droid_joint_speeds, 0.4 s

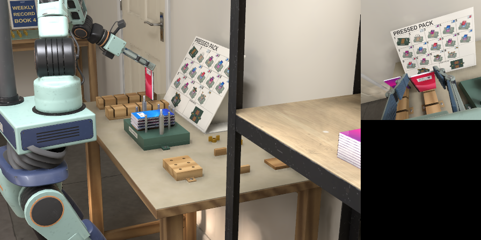R joints -72 35 -15 111 -80 44 135, 488 371 197, 83 -10 -55, -12 -99 0, 78. Torso joints 362. Camera -421 -1491 662, 47 82 -32, 87 -49 0

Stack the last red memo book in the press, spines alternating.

[0.25, -0.53, 0.14, -0.06, 0.60, 0.00, -0.98, 0.48, 0.000]
